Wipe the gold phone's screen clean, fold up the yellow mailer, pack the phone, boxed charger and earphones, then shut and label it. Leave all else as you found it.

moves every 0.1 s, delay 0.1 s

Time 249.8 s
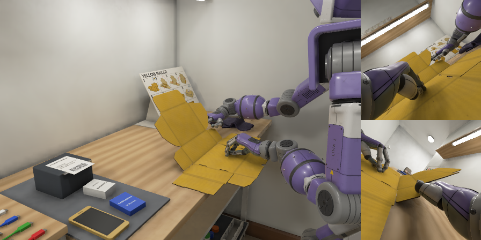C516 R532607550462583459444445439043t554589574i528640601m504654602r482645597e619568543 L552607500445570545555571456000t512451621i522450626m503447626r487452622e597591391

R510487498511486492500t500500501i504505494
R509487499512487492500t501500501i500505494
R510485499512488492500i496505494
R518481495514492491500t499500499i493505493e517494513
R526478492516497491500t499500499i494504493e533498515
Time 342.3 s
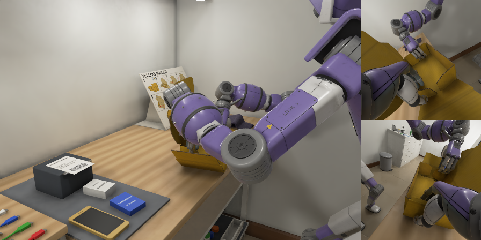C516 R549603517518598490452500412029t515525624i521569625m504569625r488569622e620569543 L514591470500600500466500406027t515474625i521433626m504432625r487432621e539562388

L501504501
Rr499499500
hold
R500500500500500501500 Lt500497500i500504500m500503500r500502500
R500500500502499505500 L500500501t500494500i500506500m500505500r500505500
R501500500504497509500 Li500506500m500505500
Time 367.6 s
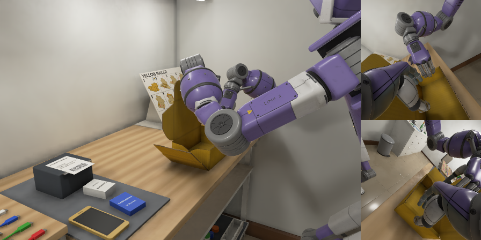C516 R546583520487599507459501409026t515525624i521566626m504567625r488567622e625565549 L525570497501600503464504407058t515489625i521417626m504416625r487416622e533557413

R482497491495516497500t500504500i500494500m500495500r500494500 L476487458500501499500
R481500490495517498500t500504500i500494500m500495500r500494500 L474490457501502499500
R481501490495516498500t500504500i500494500m500494500r500494500 L476496457502503499500
R481502491495516498500t500504500i500493500m500494500r500494500 L476501455503503498500
R482506491496516498500t500504500i500494499m500494499r500494500 L476507455505503497500
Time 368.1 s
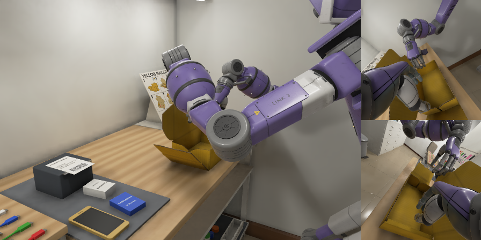C516 R537579515494600501434497425012t515531624i521556626m504559626r488558622e617566545 L513563474502600505462506408059t515490625i521416626m504416625r487416622e531553396

R485512492496514498500t500504500m500494500r500495500 L477511455506503497500
R490524495498508500500t500505500m500495500 L479512456506503497500
R494535498t500505500 L479513455506504497500
R496539499500500500500t500505500 L479513455506504497500
R497537500500500500500t500505500 L479515456506503497500
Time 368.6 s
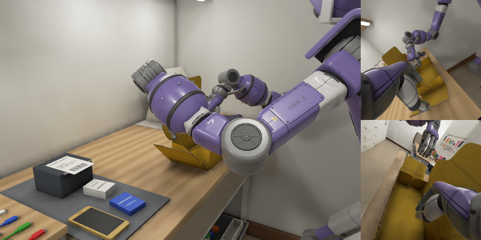C516 R530589511496600497421495439000t515537624i521550625m504551625r488551622e616570539 L502569450508598516457518412059t515490625i521416626m504416625r487416622e536553380

R499531500t500501500 L483524465506502497500
R500526500t501511496i499494498m501497498 L488535476506502496500
R500523500t503524489i498486494m501493496 L495544489507501496500
R500521500t504528487i498483493m501492496 L500546499506500496500
R501516500t503517493i500488495m500496498 L502530503503500498500
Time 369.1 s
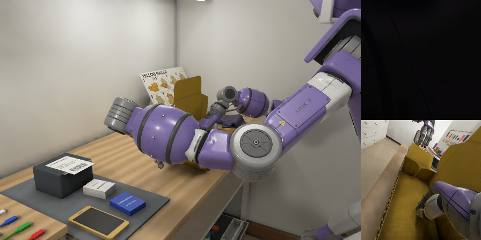C516 R529605511496600496421494439000t515543623i520551625m504549624r488551622e620575536 L494584434516594529455533417059t515490625i521416626m504416625r487416622e540556377

Rt504528485i500481491m500493496 L500511502
Rt505535479i497477487m501491494 L498502501
Ri497477488m501491495
Rm502492496 L499500501500500500500
Rt507531481
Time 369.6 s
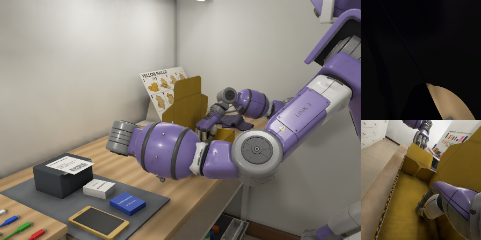C516 R528605511494600496421493439000t513547622i521548624m503547623r488551622e620575535 L495592434518593532456537418059t515490625i521416626m504416625r487416622e541558379

L502496507499500500500
L508488518497500501500
L513483525497500502500
L514482526497499502500e501500498
L514483527e500500501
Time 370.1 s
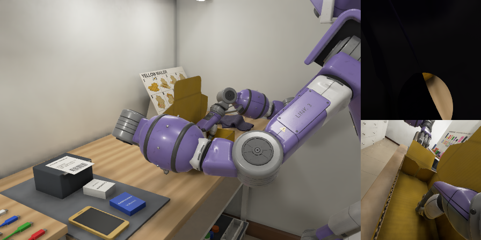C516 R528605511494600496421493439000t513548622i521547624m502547624r488551622e620575535 L498587441516594529455533417059t515490625i521416626m504416625r487416622e541559379

Rt506524487i498485492m502494497 L514486527e499502505
Rt504516491i499490495m502497498 L515489528501500499500
Rt503508496i500495498m501499500 L516492529503499498500
Rt501499499i500500501m500501501 L514495530502500499500
Rt500495501i499504502m500502502 L509497530498503501500
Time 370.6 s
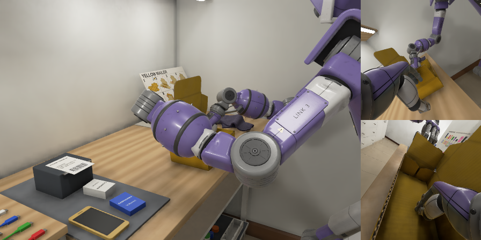C516 R528605511494600496421493440000t514547621i524546624m503548624r488551622e620575535 L507580456515594529456533416059t515490625i521416626m504416625r487416622e542561381

L503498524497504502500
Rt501504499i500499500m500500501 L500499514
Rt504519491i499491495m500496498 L499500504500501500500
Rt506531482i498484491m501492496
Rt506531481i496485491
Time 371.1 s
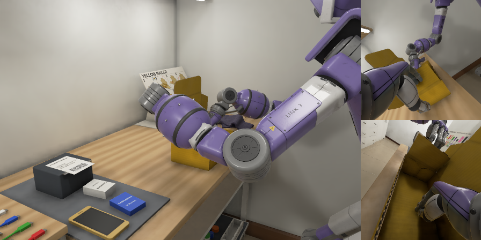C516 R528605511494600497421493439000t513545621i524545624m503548624r488551622e620575535 L509579465515595526452530417058t515490625i521416626m504417625r487416622e539561388

Rt505525485i496488493
Ri499486492
Rt507522487i499485492m503492497 L498501501
hold
Rm502491496
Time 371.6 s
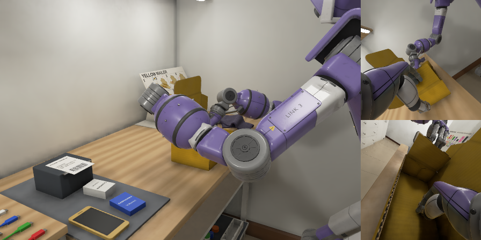C516 R528606511494600497421493439000t514554618i520543622m504549623r488551622e620575535 L509579465515595526452530418058t515490625i521416626m504416625r487416622e539561388

Rt504519488i499488494m499492497
Rt502512492i500493497m498495499 L500501501m500499501
Rt501505497i501498500m499498501 L501502503
Rt502498500i504502501m501500502 L505505512501500499500
Rt501490504i505508503m500502503 L509509521502500498500m501499500
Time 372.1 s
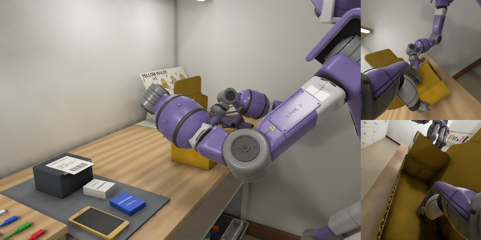C516 R528606511494600497421493439000t512553618i520541622m502548623r488551622e620575535 L510579466515595527452531418059t515490625i521416626m504416626r487416622e539561388

Rt499491504i503507503m500503504 L511514523
Rt498491503i503507503 L511519520
L509524517499500501500i500497500m500498500
R503514502t497492502i503506502 L506526511497500502500i500497500
Ri503505502m499504503 L502517506i500499500m499497500
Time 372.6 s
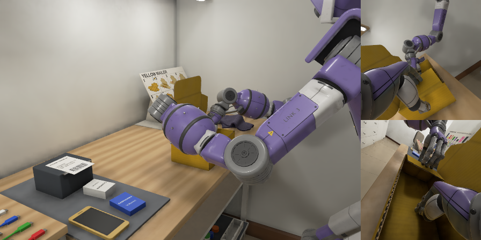C516 R528605511494600497421493439000t514551618i523544623m503547623r488551622e620575535 L515588476516595527452532418059t515490625i521416625m505417625r487416622e541566394

Rt496493501 L500507502
Ri504506502
Rt495492501i504506502
Lt500498500i500503500m500502500r500503500
L499503502499500501500t500492500i500508500m500508500r500508500
L499505503498500501500t500489500i500512500m500512500r500510500
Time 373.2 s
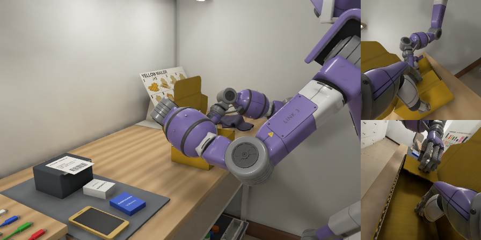C516 R528606511494600496421493439000t514550617i524543623m503546623r488551622e620575535 L516591477515595526452530418060t515490625i521416625m504414625r487417622e542567394

Rm498505504 L500506504497500501500t500495500i500502500m500508500r500503500
L500506504496500502500t501496499i500502499m500500499r500501500
L500506503495500503500m500497500
L500506503495500503500
L500506502494500503500t500494499i500504500m500503500r500503500
